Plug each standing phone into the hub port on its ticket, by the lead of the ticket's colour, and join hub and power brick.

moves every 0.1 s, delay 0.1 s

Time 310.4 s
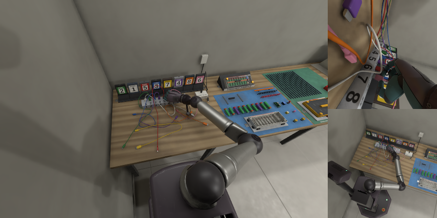C552 R507673420474540588404490476004t519533606i521559608m507545562r490543556l478542550e598646311

Rt503519489i501481486
Rt502519489i504482488r500500499
Rt501515492i503486492m500500499l500501499
Rt500510495i502491495
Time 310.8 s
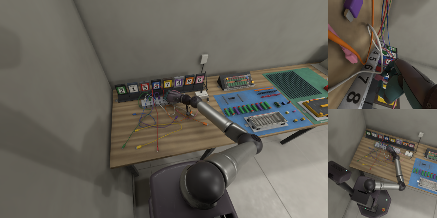C552 R507674419474540588404490476005t521533607i518559608m507545562r490543556l478541551e598646311

R500500500
Rl501500500
R500500502i502490494m500500501
R499500502
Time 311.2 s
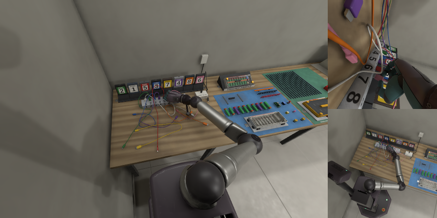C552 R507674420474540588404490476005t520533607i519559608m507545562r490543555l477542550e598646311

R499500503
R498500504t500512493i502488493
Rt501515492i503486492
R499500501t501517491i503484490
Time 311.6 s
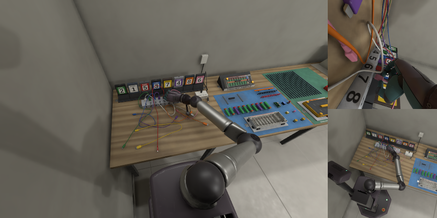C552 R507674421474540588404490476005t520533607i519559608m507545563r490543555l478542550e598646312

R501500499t501519489i504483489
R502500497t501521487i504481487
Rt501522487i504480486
hold
